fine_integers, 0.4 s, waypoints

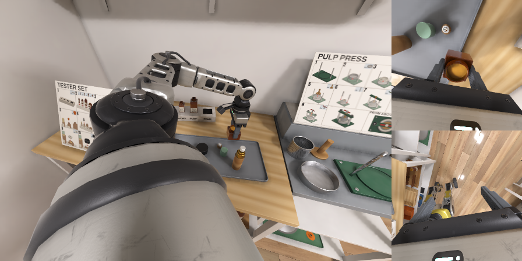R 293 -278 362, 0 0 -100, 0 -100 0, 110. L 413 440 71, 0 0 -100, 38 92 -1, 53. Base. Head 68 43. Camera 71 77 514, 27 67 -69, 93 -38 0
29258,-27790,36234,-31413,2,-3,11000,41294,43986,7094,-6152,-30770,74,5333,0,0,0,11863,7555

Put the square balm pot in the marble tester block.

29249,-27813,36226,-31411,2,-6,11000,40695,49667,7752,5912,-30856,-13,4327,0,-5,2,11849,7553
